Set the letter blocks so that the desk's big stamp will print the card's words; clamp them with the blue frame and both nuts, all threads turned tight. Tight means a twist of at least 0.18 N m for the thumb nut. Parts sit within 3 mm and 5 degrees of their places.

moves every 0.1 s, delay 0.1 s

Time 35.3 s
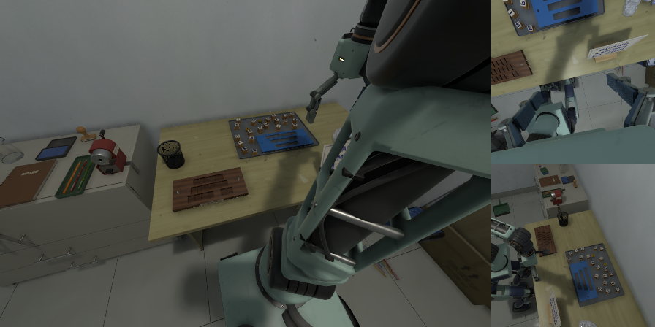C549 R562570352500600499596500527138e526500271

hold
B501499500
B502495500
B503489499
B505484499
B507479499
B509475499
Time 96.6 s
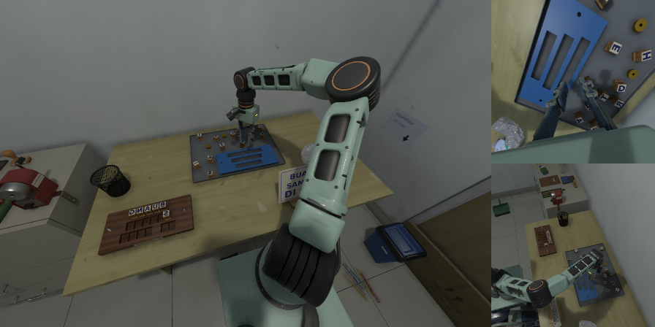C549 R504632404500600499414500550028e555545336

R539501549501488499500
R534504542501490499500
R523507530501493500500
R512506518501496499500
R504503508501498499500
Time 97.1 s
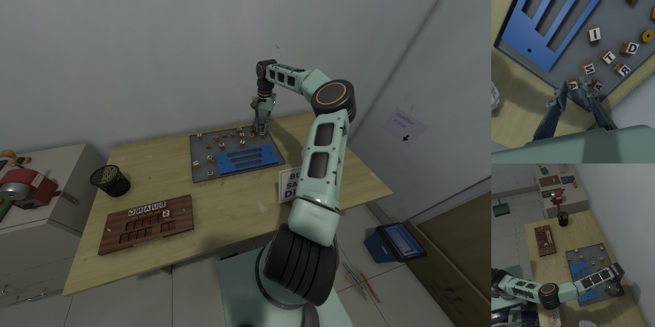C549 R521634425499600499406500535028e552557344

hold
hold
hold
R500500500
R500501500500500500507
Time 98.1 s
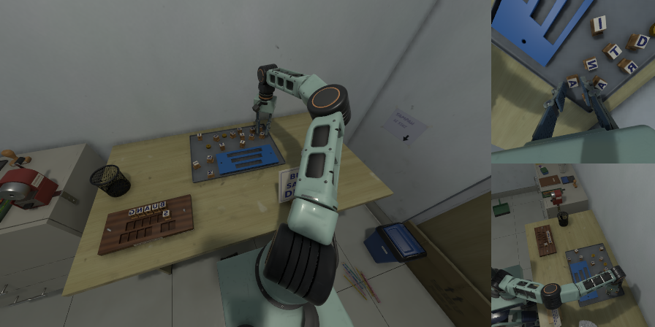C549 R522640426500600500406500534035e552559345

R500506500
hold
hold
hold
R500500500501500500465
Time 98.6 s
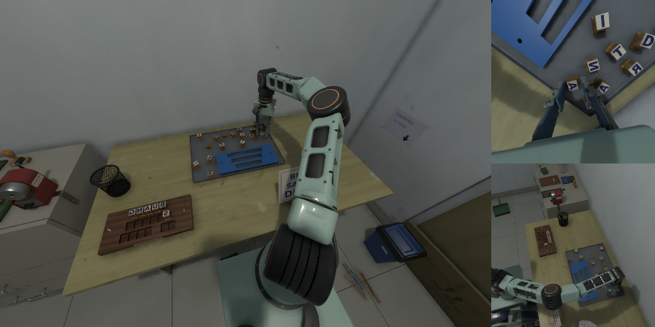C549 R522642426500600500406500534035e553560345

hold
R500500500500500500500
R500500500
R500499500
R500493500e501500500
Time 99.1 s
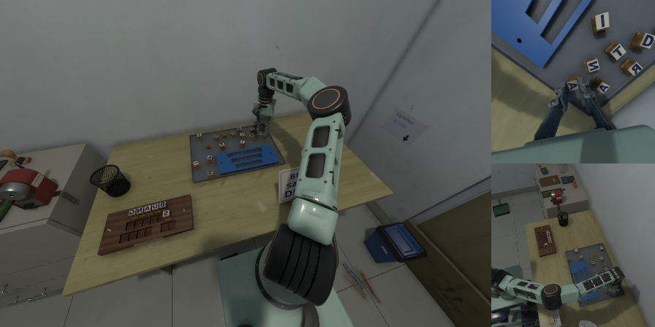C549 R522642426500600500406500534021e553559344

R500486500e501498499
R500480500
R499477498
R494477492500502500500
R487481484500504500500
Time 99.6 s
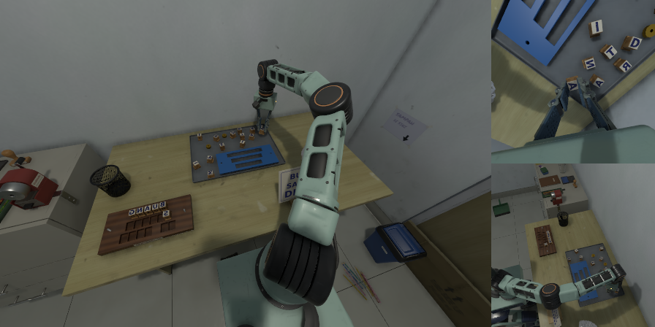C549 R521632425500600500406500535021e553555343

R475488471500507499500
R466495460500509499500
R461498455501510500500e503473482
R462499454501511500500e500476484
R461500453500511500500
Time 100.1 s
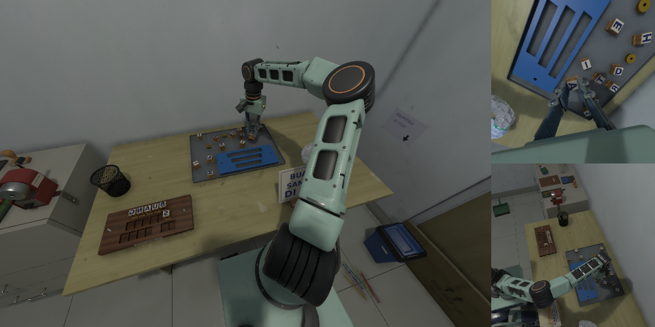C549 R503628404502600503413500550021e554541334

R460500453500511500500
R461500454500511500500
R461500454501510500500
R460500453501510500500e482481489
R461500454500511500500
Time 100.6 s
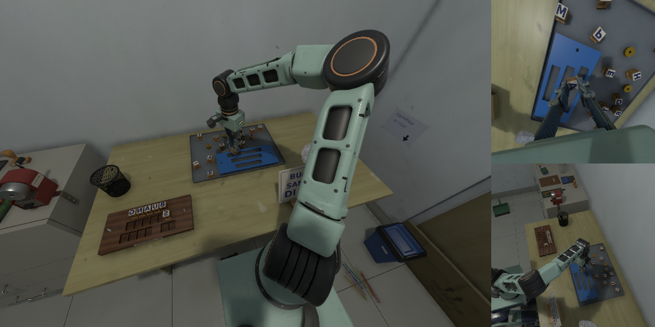C549 R482628379503600505425499566021e545528326

R461500454500511500500
R460500454501511500500
R461500454501511500500
R461500454501511501500e473490492
R461500454501510501500
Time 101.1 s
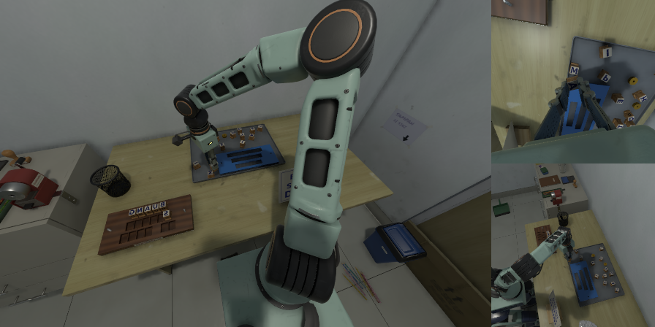C549 R460628354505600506440498580021e530519321

R461500454501510501500
R461500454501511500500
R460499454501511500500
R460500454501511501500
R461500454501511501500
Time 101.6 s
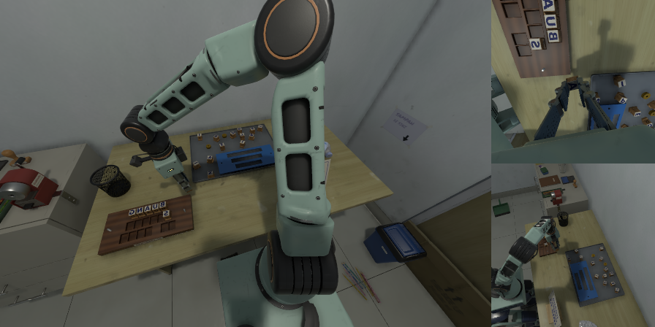C549 R438628329506599508457495590021e511516315

R462500455501510501500e464505495
R463501457501510500500
R471502467501508501500
R481502478500505501500
R492501490500502501500
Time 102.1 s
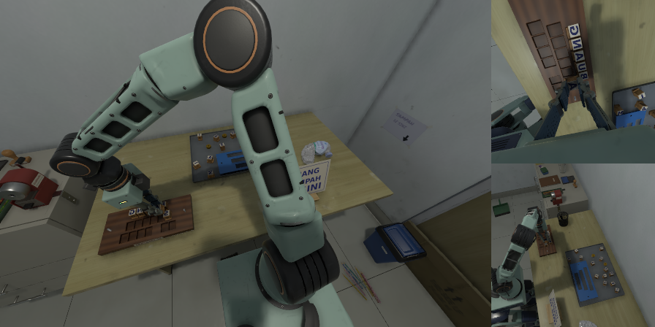C549 R422629310508599509472493596021e494519312

R497501497
hold
hold
R500507500
R500514500499500500500
R500516500
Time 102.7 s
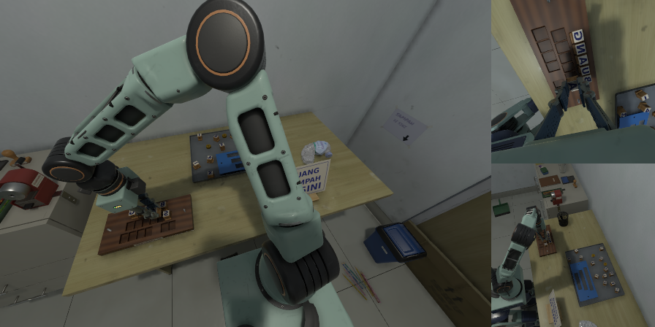C549 R421631309507599509472493596021e492520313

R501514500
R500510500
R500507500
R499503498
R498501496
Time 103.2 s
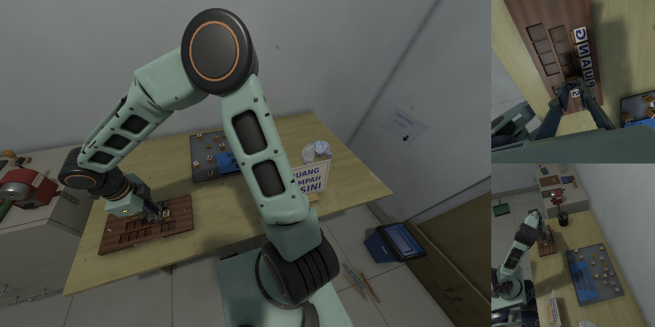C549 R421637309507599508472494596021e490522314

R499502498498500502500
R501503500495500504500
R502505502493500505500
R502505502494500505500
R501503501496500503500
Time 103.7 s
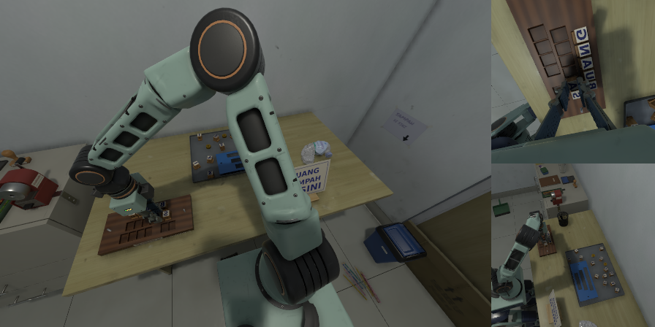C549 R421639309501600502473499596021e495522318

hold
R500501500
hold
R500501500500500500510
R500501500500500500507
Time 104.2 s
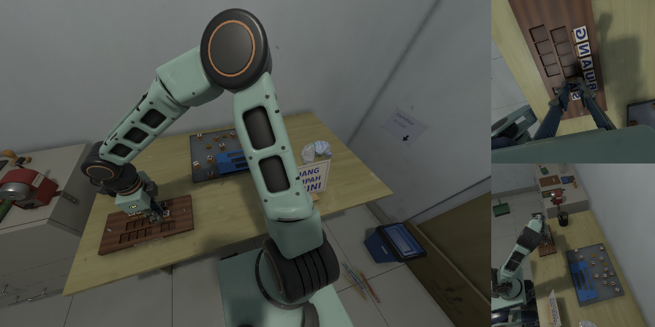C549 R421639309500600500472500596021e496522318

hold
hold
R500499501
R500492501
R501485501500499500500e508497500
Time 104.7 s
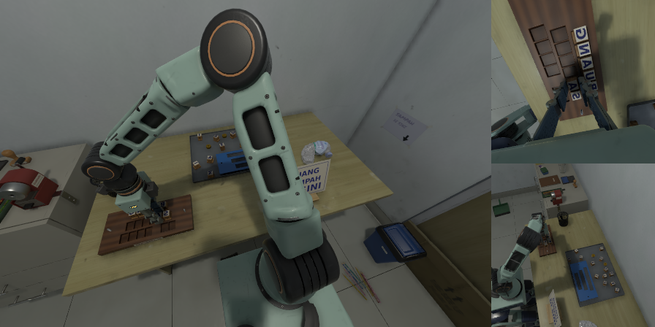C549 R422639309500600500472500596028e497522318

R506485508500493500500e513498503
R513490518500486500500
R524494530500475500500
R533497541500465500500
R537499547500460499500e542513524
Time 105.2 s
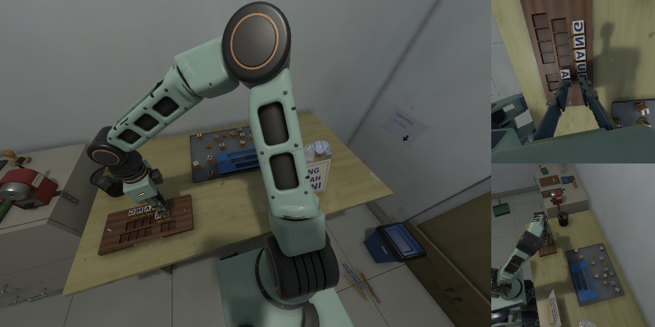C549 R429632319499600500446500584028e510522323

R537500548500458499500
R536501549500458500500
R537501549500458500500
R538501548501458500500
R535502545501460500500e537524515
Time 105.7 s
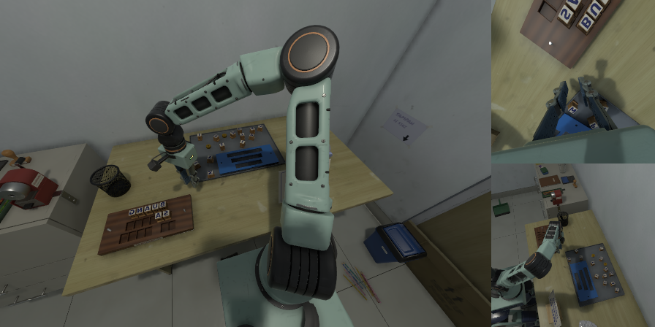C549 R449632345499600499403499523028e533532333

R527505535501469499500e526522513
R518508523500480499500e515516508
R508506511501490499500
hold
hold
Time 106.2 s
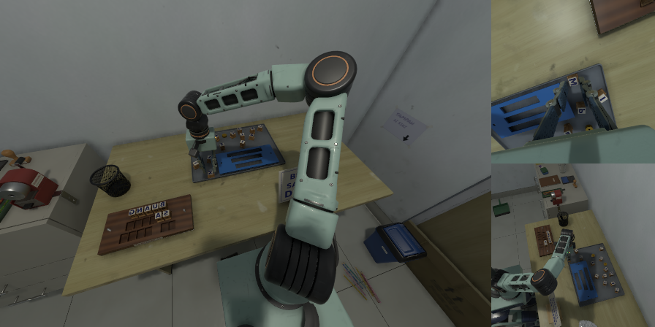C549 R460635359499600500402499482028e541539337

R500500499500500500500
R500500500
hold
hold
hold
R500506500500500500507
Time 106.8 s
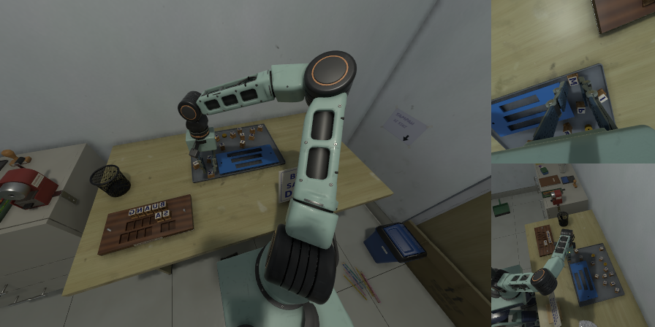C549 R460635359499600500402499482028e541539337

R500512499
R499514499
R499513500
R500509500
R501505500
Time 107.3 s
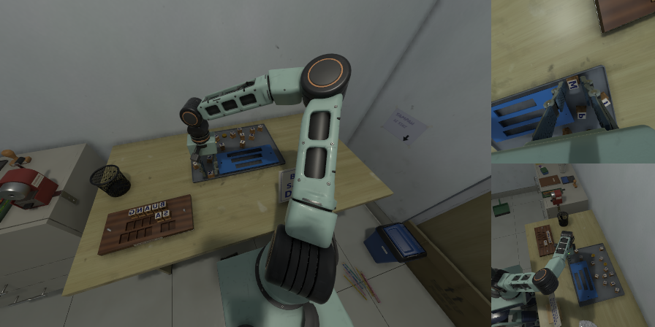C549 R460641358499600499402499482035e540541339

R501503500
hold
hold
hold
R499500500500500500465
hold
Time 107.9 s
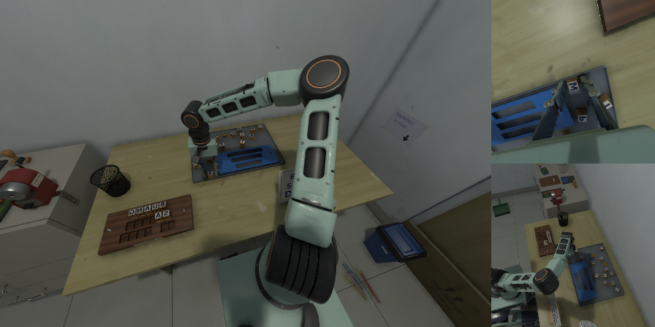C549 R460642358499600500402499482035e540542339

R500500500
hold
hold
hold
R500496500
R500489500
